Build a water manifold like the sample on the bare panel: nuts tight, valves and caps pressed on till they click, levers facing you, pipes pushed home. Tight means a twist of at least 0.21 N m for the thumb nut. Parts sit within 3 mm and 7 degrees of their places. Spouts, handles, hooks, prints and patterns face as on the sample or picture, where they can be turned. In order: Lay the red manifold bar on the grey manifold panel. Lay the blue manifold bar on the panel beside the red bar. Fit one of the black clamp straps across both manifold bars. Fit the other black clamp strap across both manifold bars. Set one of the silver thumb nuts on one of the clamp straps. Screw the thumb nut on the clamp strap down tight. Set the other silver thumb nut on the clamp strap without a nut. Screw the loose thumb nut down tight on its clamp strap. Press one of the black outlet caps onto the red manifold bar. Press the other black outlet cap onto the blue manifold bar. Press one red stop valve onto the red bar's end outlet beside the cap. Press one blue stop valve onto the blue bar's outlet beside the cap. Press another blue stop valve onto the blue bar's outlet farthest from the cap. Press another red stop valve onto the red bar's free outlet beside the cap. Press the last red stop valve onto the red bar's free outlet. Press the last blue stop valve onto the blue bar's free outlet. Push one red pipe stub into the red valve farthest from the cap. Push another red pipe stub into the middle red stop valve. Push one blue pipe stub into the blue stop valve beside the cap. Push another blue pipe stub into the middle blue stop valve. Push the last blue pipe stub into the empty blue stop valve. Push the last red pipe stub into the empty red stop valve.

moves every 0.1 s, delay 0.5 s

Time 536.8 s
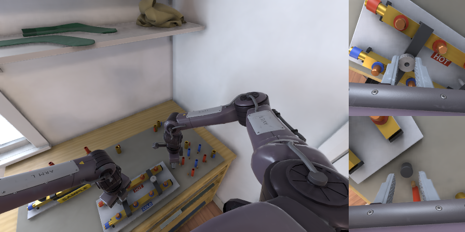C542 R498677353500600500494500600040e559570335 L442674308500600500577500564025e405557263

Re498500500 L500500501500558500500e503501502
Re498502500 L501500501500558500500e503500502
Re499501500 L501500501500558500500e502501501
L501500500500558500500e502502502
L501500500500558500500e502502502
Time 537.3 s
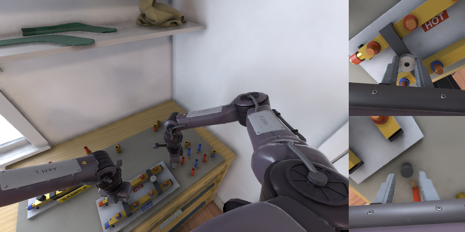C542 R498677353500600500494500600040e559570335 L441674307500600500596500470025e406555264

L501500500500558500500e505497504
L502500500500558500500
L502500499500558500500
L501500499500553500500e522481511
L501500499500533500500
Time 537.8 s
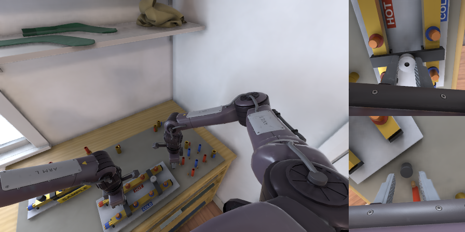C542 R498677352500600500494500600040e560570335 L441674308500600500516500401025e407554264

hold
hold
L501500499500500500500
hold
L501500499500500500514
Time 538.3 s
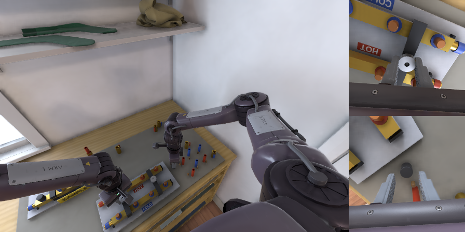C542 R498677352500600500494500600040e559570335 L441674308500600500423500436025e415545268

hold
hold
hold
L499499498500495500500
L499499498500475500500
